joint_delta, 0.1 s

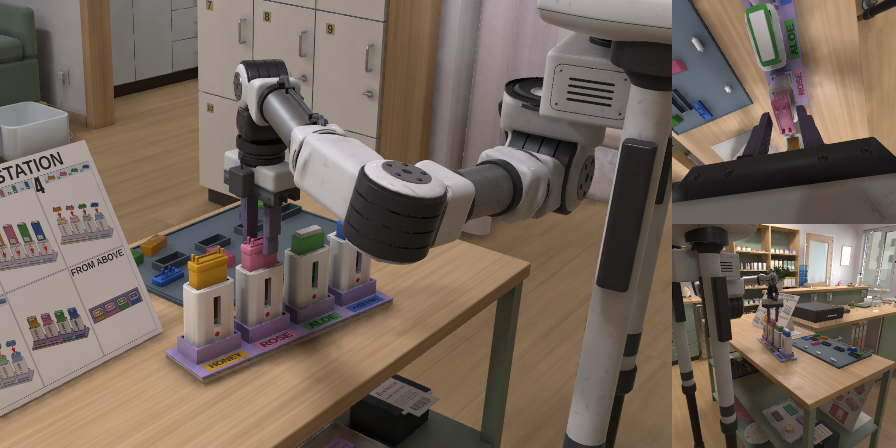R joints -82 96 79 126 -101 -95 68, 600 122 158, 0 0 -100, -92 38 0, 35. Torso joints 666. Base. Camera 18 1185 702, 37 -84 -39, -91 -42 5

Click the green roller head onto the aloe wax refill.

R506523470486465487502500 B500500500
